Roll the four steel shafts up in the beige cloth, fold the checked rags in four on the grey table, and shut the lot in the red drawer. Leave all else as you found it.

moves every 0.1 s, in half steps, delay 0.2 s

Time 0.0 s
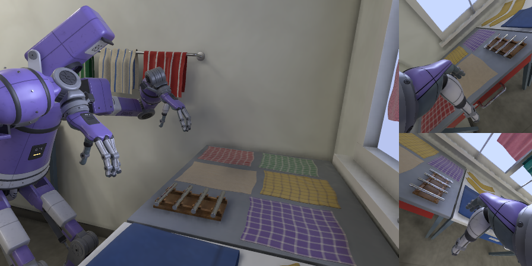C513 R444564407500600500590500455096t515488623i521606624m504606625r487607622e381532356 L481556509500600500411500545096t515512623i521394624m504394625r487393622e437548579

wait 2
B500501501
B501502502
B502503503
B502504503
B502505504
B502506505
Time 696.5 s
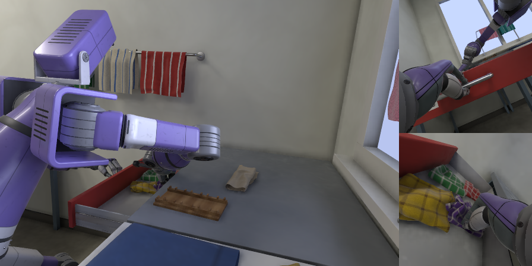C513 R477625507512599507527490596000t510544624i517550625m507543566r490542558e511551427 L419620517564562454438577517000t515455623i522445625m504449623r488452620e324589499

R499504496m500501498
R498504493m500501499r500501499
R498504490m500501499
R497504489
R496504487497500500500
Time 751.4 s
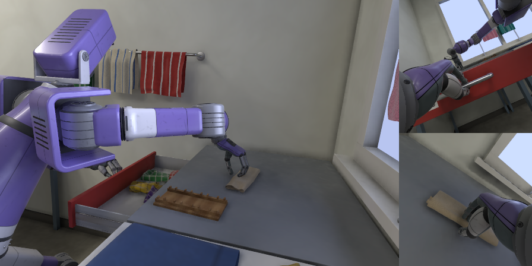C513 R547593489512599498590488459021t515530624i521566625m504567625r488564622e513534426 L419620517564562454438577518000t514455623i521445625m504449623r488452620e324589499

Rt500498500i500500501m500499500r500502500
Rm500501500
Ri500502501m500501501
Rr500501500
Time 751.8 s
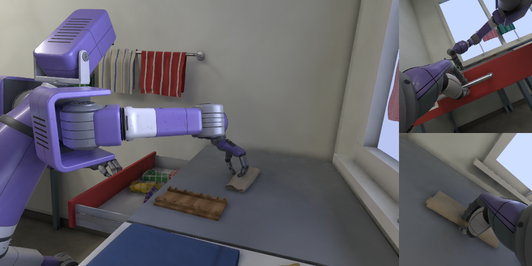C513 R548594488515599496590485459017t515532623i521564625m504565625r488564622e513535427 L419620517564562454438577518000t514455623i521445625m504449623r488452620e324589499

hold
hold
hold
hold
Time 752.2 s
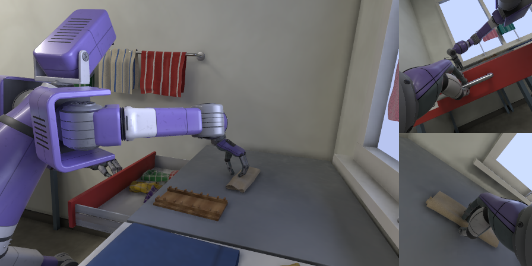C513 R548594489515599496590485459021t515529624i521565626m504565625r488566621e513535427 L419620517564562454438577518000t514455623i521445625m504449623r488452620e324589499

hold
R499504499
R499506499
R500508500
R500508500
R497510500500500500500
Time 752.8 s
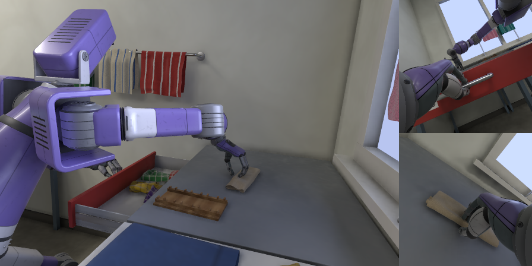C513 R548594488515599496590485459022t515529624i521566626m504566625r488566621e513535427 L419620517564562454438577518000t514455623i521445625m504449623r488452620e324589499

R497510500i500499499
R497512500 Lt501485493i499508497
Rm500499500
hold
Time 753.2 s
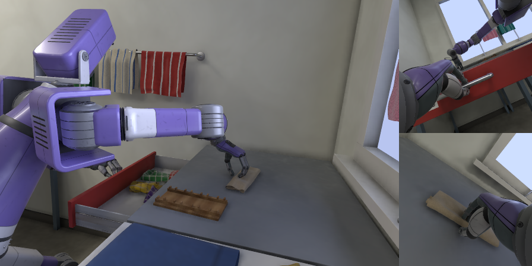C513 R548594488516599496590484458022t515529624i521566625m504566625r488566621e513535427 L419620517564562454438577518000t514455623i521445625m504449623r488452620e324589499

R499512501i500499500
hold
hold
hold
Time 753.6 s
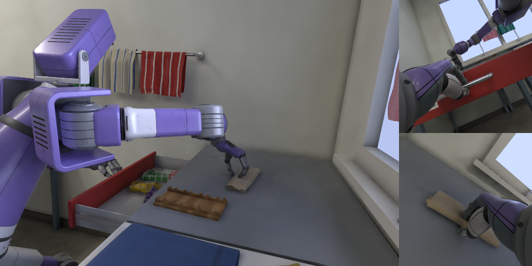C513 R548595489516599496590484458022t515529624i521566625m504566625r488566621e512535427 L419620516564562454438577518000t514455622i521445625m504449623r488452620e324589499

Ri500499501
hold
Rm500499501
Ri500498500
hold
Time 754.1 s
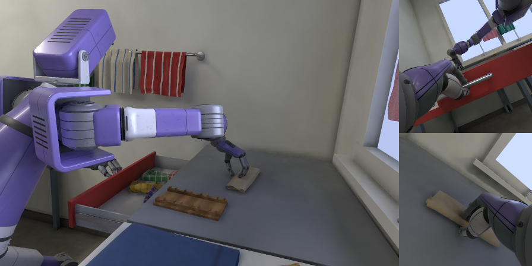C513 R548595489516599496589484458022t515529624i521566626m504566625r488566621e512535427 L419620516564562454438577518000t514455622i521445625m504449623r488452620e324589499

R497512500
R497512500500500500500
R497512500499500499500
R496514501497498494500
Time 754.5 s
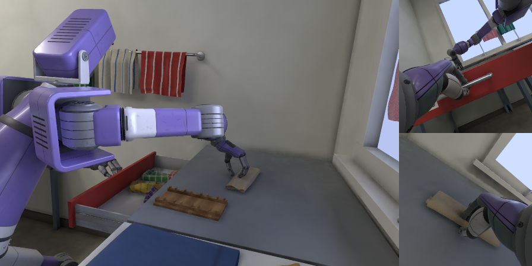C513 R548594488516599496589484458022t515529624i521566626m504566625r488566621e512535427 L419620516564562454438577518000t514455622i521445625m504449623r488452620e324589499

R496514501498498493500i500498499m500499501
R496514501498498493500
R497514500497500492500
R499514499496500493500t500499501
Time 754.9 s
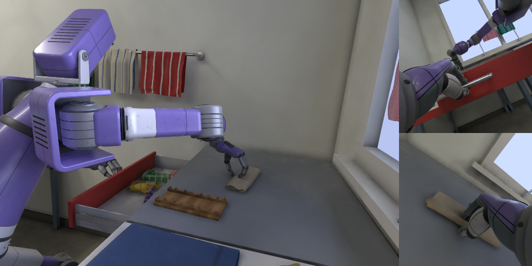C513 R548595489521598495589478459022t515529624i521565625m504566626r488566621e512536428 L419620516564562454438577518000t514455622i521445625m504449623r488452620e324589499

R499514499497500494500
hold
R501516499t500498501
Rt500497501i500499500
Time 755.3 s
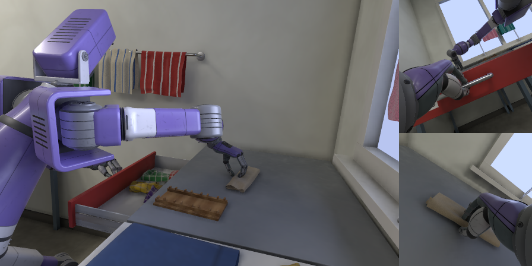C513 R548595489526596494587473459020t515530624i521565625m504566626r488566621e512536429 L419620516564562454438577518000t514455622i521445625m504449623r488452620e324589499

Rm500498499
Rt500496501
Rt500500501i500497500m500495499r500498500
Rt500503500i500495500m500494499r500495500
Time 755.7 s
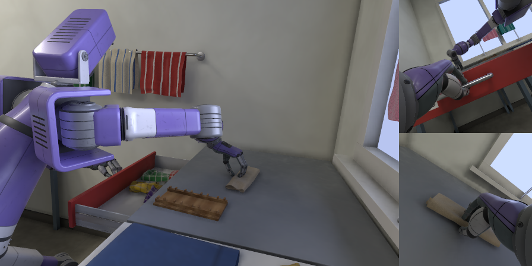C513 R548594489526596494587473459020t515530624i521565625m504566626r488566621e512536429 L419620516564562454438577518000t514455622i521445625m504449623r488452620e324589499

Rt500504500m500494500
Rt500505500i500495500m500499500r500495500
Ri500499500m500501500r500495500
Rt500503500r500495500
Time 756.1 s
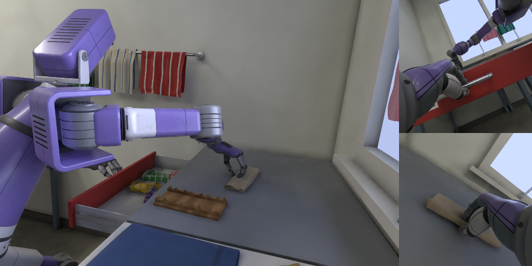C513 R548595489527596493587473459013t515534624i521562626m504562626r488562622e512536429 L419620516564562454438577518000t514455622i521445625m504449623r488452620e324589499

Rt500504500r500494500
Rt500505500r500499499
Rt500505500
Rt500502499i500497499m500499500r501497499
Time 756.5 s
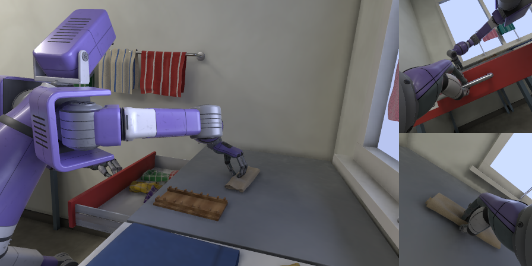C513 R548595489527596493587473460012t515536625i521563626m504563625r487561623e512536429 L419620516564562454438577518000t514455622i521445625m504449623r488452620e324589499

Rt501512495i499490497m500495498r501497499
Rt502523490i499483495m501491497r501496498
Rt503530486i499480493m501490496r500494498
Rt503524490i499483494m500492497r500496499
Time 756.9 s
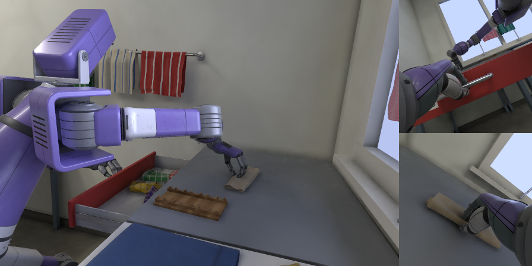C513 R548595489527596493587473460011t515538624i521563626m504563625r488562622e512536429 L419620516564562454438577518000t514455622i521445625m504449623r488452620e324589499

Rt502518493i499486495m500494498r500498499
Rt501512496i500489497m500495499
Rt500505499i500492498m500497500r500499500
Rr500500501
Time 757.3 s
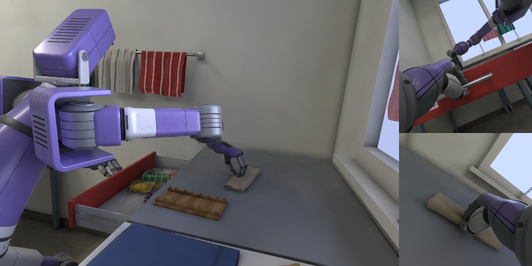C513 R548595489527596493587473459008t516540623i521564626m504563625r487560621e512536429 L419620516564562454438577518000t514455622i521445625m504449623r488452620e324589499

hold
Rr500499500
Rr500498499
hold
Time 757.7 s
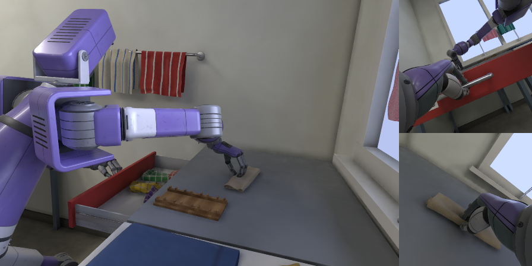C513 R548595489527596493587473459009t516540624i521564626m504563625r487561622e512536430 L419620516564562454438577518000t514455622i521445625m504449623r488452620e324589499

R499514499
Rr500499500
R500512497
R500510497
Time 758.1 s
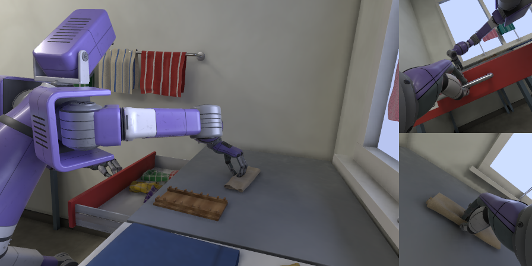C513 R548594489527596493587472459009t516539624i521564626m504563625r487561622e512536429 L419620516564562454438577518000t514455622i521445625m504449623r488452620e324589499

R499508499
R499506499
hold
R499504499r500499500
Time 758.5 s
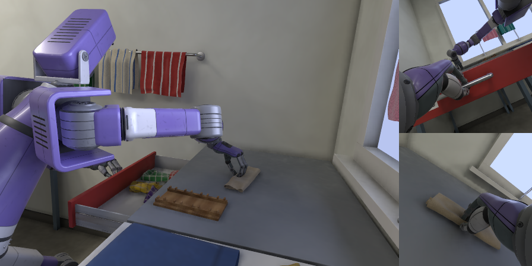C513 R548594489527596493587473460009t516539624i521564626m504563625r487560622e512536429 L419620516564562454438577518000t514455622i521445625m504449623r488452620e324589499

R499502499
hold
R500500500t500508497i500492498r500498499
R500498500t500509497i500492498
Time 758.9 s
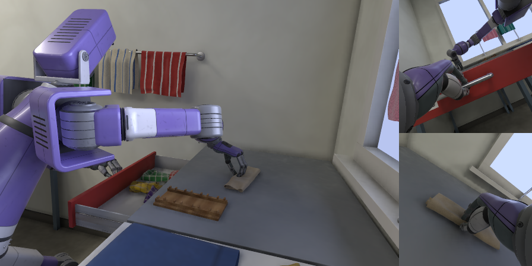C513 R548594489527596493587473460008t516539624i521563626m504562625r487560622e512536429 L419620516564562454438577518000t514455622i521445625m504449623r488452620e324589499

R499498499t500510497i500492498m501497499
R499498499t501509497i499492498
R500498500t501508497m500497499
R500498500t501509496i499492497
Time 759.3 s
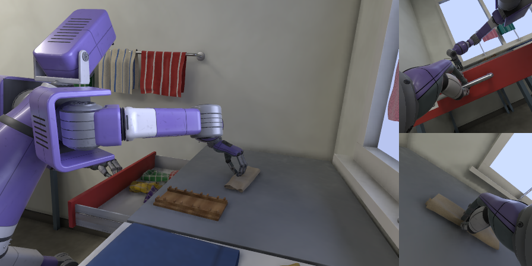C513 R548593489526596493587473460001t516544623i521560625m504561625r487558621e512535429 L419620516564562454438577518000t514455622i521445625m504449623r488452620e324589499

R500496500t501510496i500492497m500497499
Rt501511496i500491497m500497499
R500496500t501512495
R500496500t501513495i499490497m500497499r500499500
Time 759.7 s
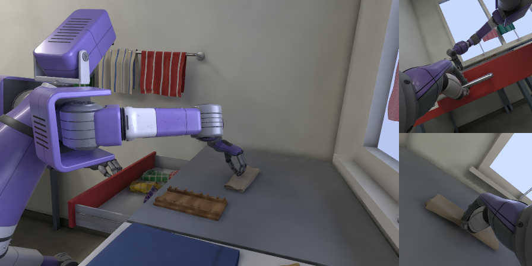C513 R548593489526596493587473460000t515544623i521558625m504559625r487558621e512535429 L419620516564562454438577518000t514455622i521445625m504449623r488452620e324589499

R500494500t502514494i499489496m500496499e500490497
Rt502516493m500496498
R499498499t502517492i500488495r501499500
Rt502518492i500487495m501496498r501498500
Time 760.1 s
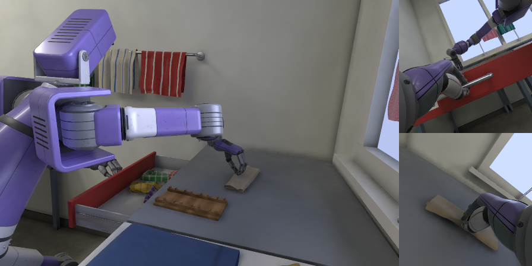C513 R548592489526596493588473460000t515545623i520558625m504558624r487557621e512534429 L419620516564562454438577518000t514455622i521445625m504449623r488452620e324589499

Rt502519492i500486495
Rt502519491
Rt503520490i498485494m500496498r500498499
Rt503521489i498484493m500495498
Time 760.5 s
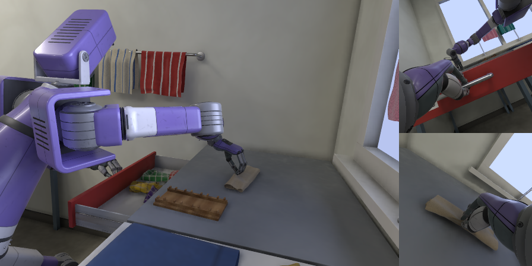C513 R548592488526596493587473460000t516546623i522559626m505557624r488555621e512534429 L419620516564562454438577518000t514455622i521445625m504449623r488452620e324589499

Rt503522489i498483493
R500498500t503523488
Rm500495498
R501496499i499482493
R501496499501500501500t504523488
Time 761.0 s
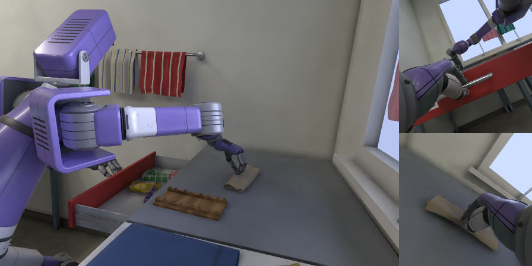C513 R548592489526596493587473460000t515547622i521559625m504557624r488554620e512534429 L419620516564562454438577518000t514455622i521445625m504449623r488452620e324589499

R503496497
R504496499500500503500
R504494499m500495498
R503494500501500501500
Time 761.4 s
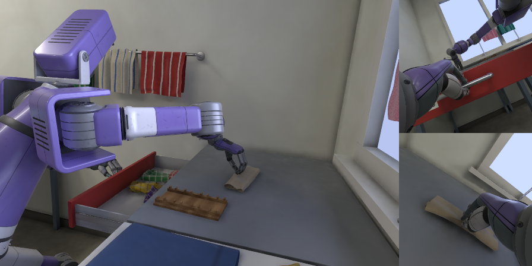C513 R548591488525596493588474459000t515546623i521558626m504557624r488554620e512534428 L419620516564562454438577518000t514455622i521445625m504449623r488452620e324589499

R503494497501500501500
R503494497m501495498
R503494497500500503500
R501494499
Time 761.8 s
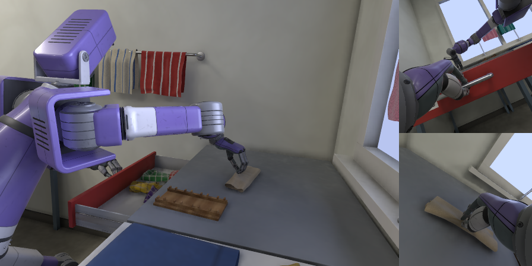C513 R549590488524597494588475459000t515546623i521558626m504556624r488554620e512533428 L419620516564562454438577518000t514455622i521445625m504449623r488452620e324589499

R503494500501500501500
R504494499501500501500
R504494499
R503494497501500501500
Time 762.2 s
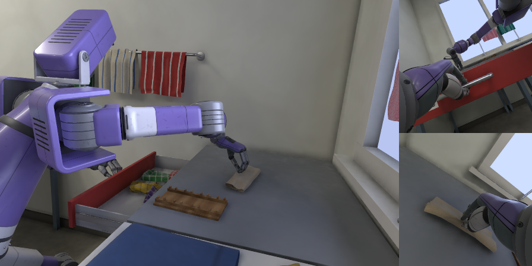C513 R550589488523597494588477459000t515546623i522558626m504556624r488554620e513533427 L419620516564562454438577518000t514455622i521445625m504449623r488452620e324589499

R503494497501500501500
R503494497
R501494499501500501500
R501494499
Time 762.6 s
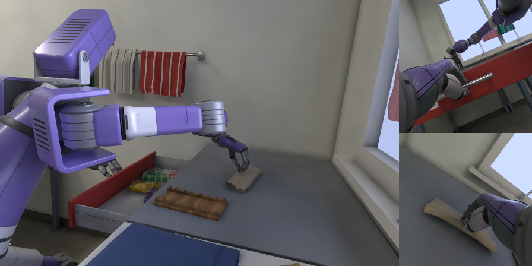C513 R551589487522598495589478459000t515546623i522558626m504556624r488554620e513532426 L419620516564562454438577518000t514455622i521445625m504449623r488452620e324589499

hold
R501496499
hold
hold
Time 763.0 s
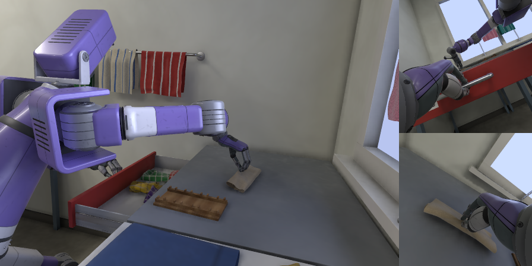C513 R551588487521598496589479459000t515546623i522558626m504556624r488554620e513532426 L419620516564562454438577518000t514455622i521445625m504449623r488452620e324589499

hold
hold
hold
hold
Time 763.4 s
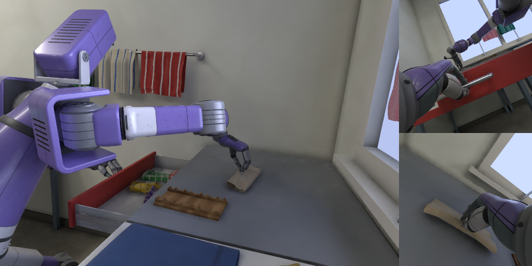C513 R551588487521598496589479459000t515546623i522558626m504556624r488554620e513532425 L419620516564562454438577518000t514455622i521445625m504449623r488452620e324589499

R499498501499500501500
R500498500
R501496499501500501500
Li499509497
R501494499501500501500
R501494499500500503500
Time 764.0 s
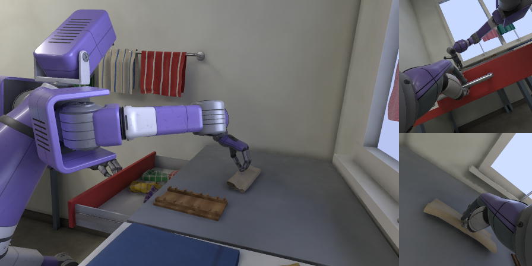C513 R551588487520598496589480459000t515546623i522558626m504556624r488554620e513532425 L419620516564562454438577518000t514455622i521445625m504449623r488452620e324589499

R504492499
R504492499501500501500
R503492497501500501500
R503492497501500501500
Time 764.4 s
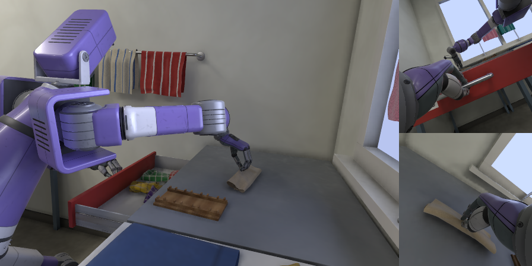C513 R552587487519598496589481459000t515546623i522558626m504556624r488554620e513532425 L419620516564562454438577518000t514455623i521445625m504449623r488452620e324589499

R504492499500500503500
R504494499501500504500
R503494497
R504494496501500501500
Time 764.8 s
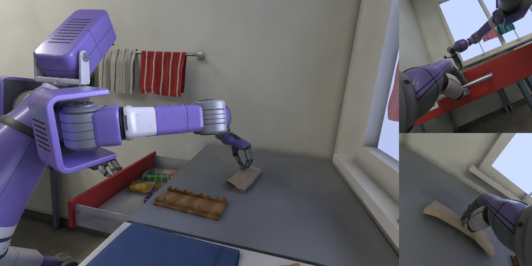C513 R553586487517598497590483459000t515546623i522558626m504556624r488554620e514531424 L419620516564562454438577518000t514455622i521445625m504449623r488452620e324589499

R504492499501500501500
R504492499
R501494499501500501500
R501494499
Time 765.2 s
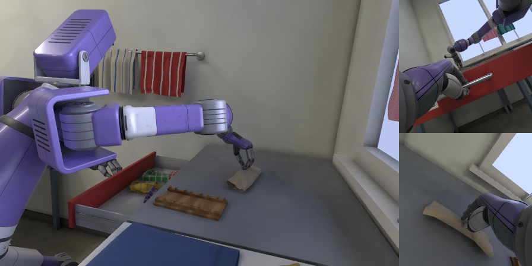C513 R554585486516599498590485459000t515546623i522558626m504556624r488554620e514531423 L419620516564562454438577518000t514455622i521445625m504449623r488452620e324589499

hold
hold
hold
R500496500500500503500
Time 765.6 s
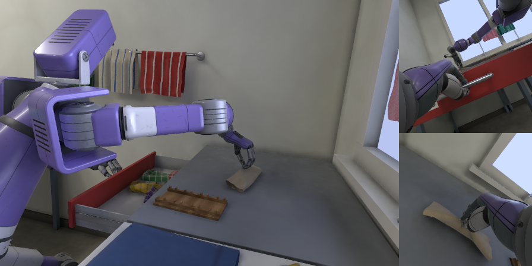C513 R554584486515599498590486459000t515546623i522558626m504556624r488554620e514531423 L419620516564562454438577518000t514455622i521445625m504449623r488452620e324589499

hold
R501496499
R501494499
R503492497501500501500
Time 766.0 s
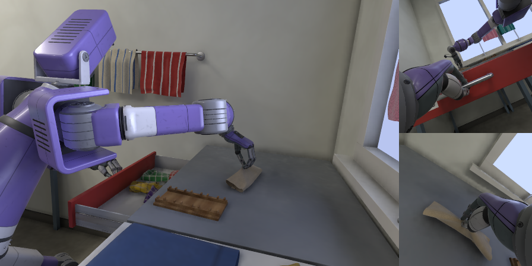C513 R554584486514599498590487459000t515546623i522558626m504556624r488554620e514531423 L419620516564562454438577518000t514455622i521445625m504449623r488452620e324589499

R503492497
R503492497501500501500
R501492499
R501492499501500501500
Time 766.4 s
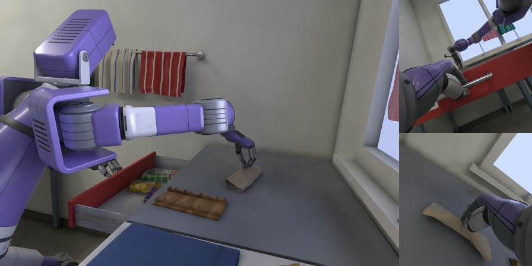C513 R555584486513599499590488459000t515546623i522558626m504556624r488554620e514530422 L419620516564562454438577518000t514455622i521445625m504449623r488452620e324589499

R503492497500500503500
R503492497500500503500
R503490497501500501500
R503492497501500501500 Lt500486494
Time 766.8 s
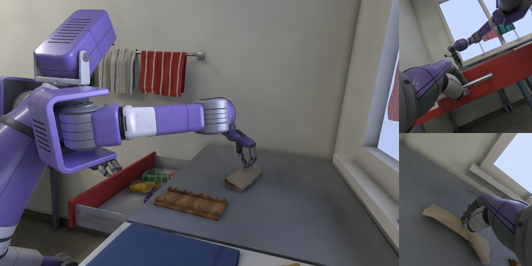C513 R555583485511599499590490458000t515546623i522558626m504556624r488554620e514530422 L419620516564562454438577518000t514455622i521445625m504449623r488452620e324589499

R501492499501500501500
R503492500501500504500
R503492500
R501492499e499488499
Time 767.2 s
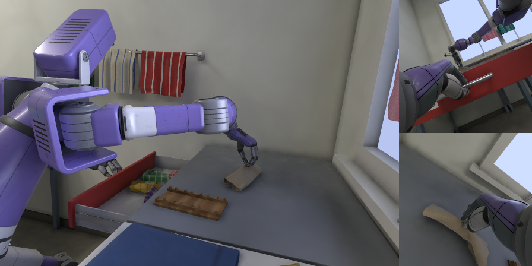C513 R556582485510600500590491458000t515546623i522558626m504556624r488554620e515530421 L419620516564562454438577518000t514455623i520445625m504449623r488452620e324589499

R501492499 Lt501485494
hold
R501494499501500501500
hold
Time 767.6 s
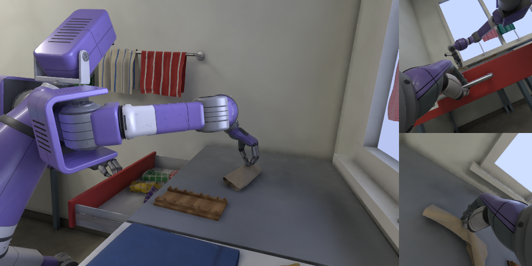C513 R557581485509600501591492458000t515546623i522559626m504556624r488554620e514528421 L419620516564562454438577518000t514455623i520445625m504449623r488452620e324589499

R499494499 Lm501503499
hold
hold
hold
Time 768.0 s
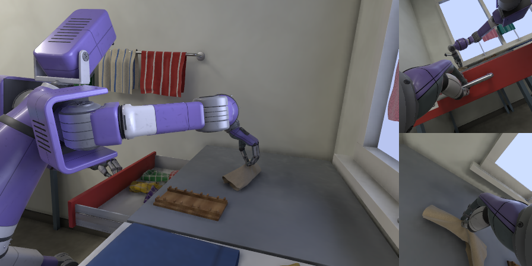C513 R557581485508600501591493458000t515546623i522559626m504556624r488554620e515528420 L419620517564562454438577518000t514455623i521445625m504449623r488452620e324589499

hold
hold
hold
hold
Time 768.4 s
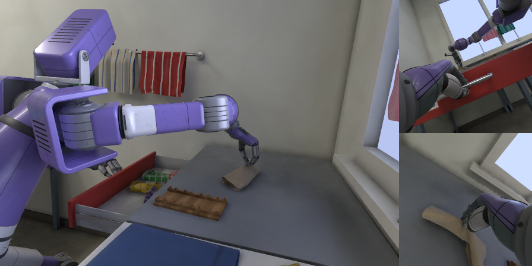C513 R557581485508600501591493458000t515546623i522559626m504556624r488554620e515528420 L419620517564562454438577518000t514455623i521445625m504449624r488452620e324589499

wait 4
R500494500
hold
R499492499
R499490499 Lt499485493
R499490499501500501500
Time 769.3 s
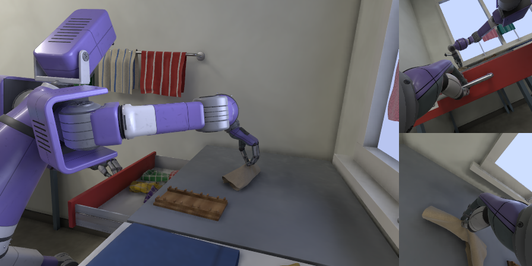C513 R557581485508600501591493458000t515547623i522559626m504556624r488554620e515528420 L419620517564562454438577518000t514455623i521445625m504449624r488452620e324589499

R500490500
R500490500500500503500
R500490500
R499490499
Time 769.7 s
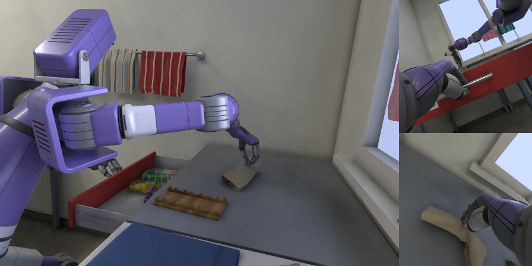C513 R557580485506600502591495458000t515547623i522559626m504556624r488554620e515528420 L419620516564562454438577518000t514455623i520445625m504449624r488452620e324589499

R499490499501500501500
R500490500
R500490500
hold
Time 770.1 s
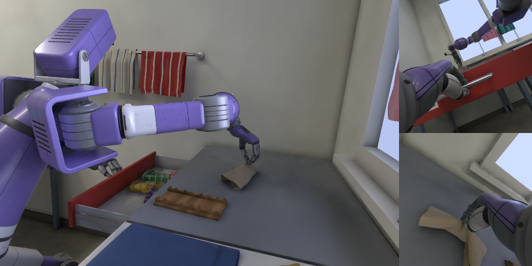C513 R557579485505600502591496458000t515547623i522559626m504556624r488554620e515528420 L419620516564562454438577518000t514455623i520445625m504449624r488452620e324589499

R499492499
R499492499
hold
hold
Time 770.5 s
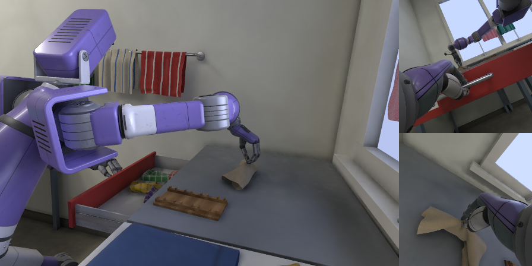C513 R557578485505600502591496458000t515547623i522559626m504556624r488554620e515527420 L419620516564562454438577518000t514455623i520445625m504449624r488452620e324589499

hold
hold
hold
hold
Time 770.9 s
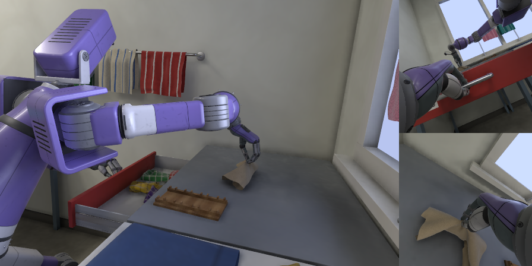C513 R557578485505600502591496458000t515547623i522559626m504556624r488554620e515527420 L419620516564562454438577518000t514455623i520445625m504449624r488452620e324589499

hold
hold
hold
hold
